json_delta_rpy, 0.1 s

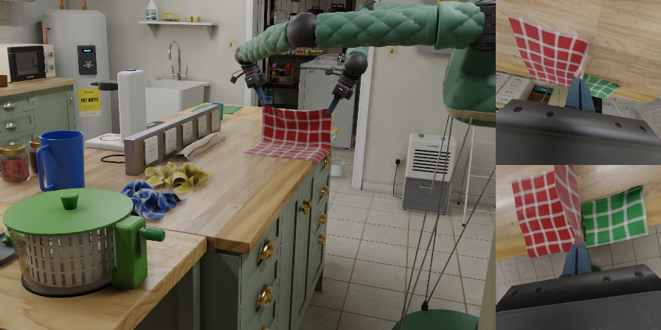R 588 -108 1061, 42 3 -91, 0 -100 -4, 2. L 866 -111 1077, -42 4 -91, -1 -100 -4, 2. Base. Camera 272 1827 1400, 31 -91 -28, -94 -33 2

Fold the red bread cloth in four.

{"right": {"position": {"x": -0.4, "y": 11.6, "z": -1.6}, "rotation": {"roll": -2.4, "pitch": -0.1, "yaw": 0.0}, "grip": 0.00}, "left": {"position": {"x": -0.8, "y": 12.1, "z": -1.5}, "rotation": {"roll": -2.4, "pitch": 0.1, "yaw": -0.1}, "grip": 0.00}}
